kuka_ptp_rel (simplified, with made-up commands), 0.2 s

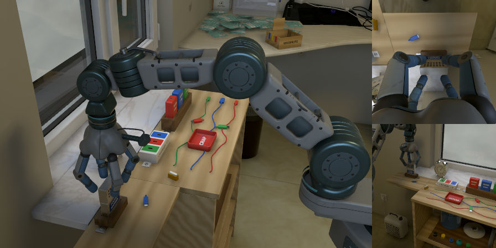R joints 42 -5 43 63 -1 73 -37, 574 -410 105, 1 0 -100, 100 1 1, 56, tips 0 -38 157, 37 0 157, 0 37 157, -37 0 157. Torso joints 508. Camera 767 321 694, -41 -76 -50, -88 47 1

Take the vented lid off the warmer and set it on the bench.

PTP_REL {A1 -0.01, A2 -0.01, A3 0.69, A4 0.82, A5 0.04, A6 -1.50, A7 -0.02}
GRIP(55.8)
